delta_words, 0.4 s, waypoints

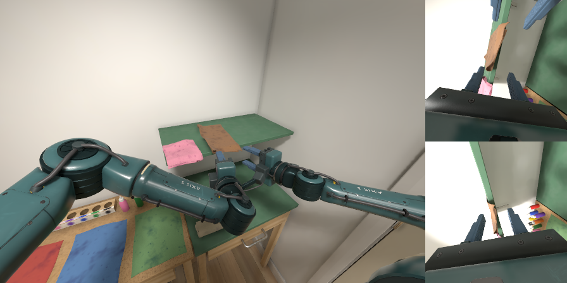R 127 310 429, -56 14 82, 6 99 -13, 50. L 23 303 383, -13 14 98, 5 99 -13, 51. Base. Head -12 30. Camera 1462, 0 50 87, 100 0 0

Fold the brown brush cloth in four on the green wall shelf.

R left 9 up 3 away 9 tipaway 0 L left 8 up 3 away 13 tipaway 0 close 3 E500500
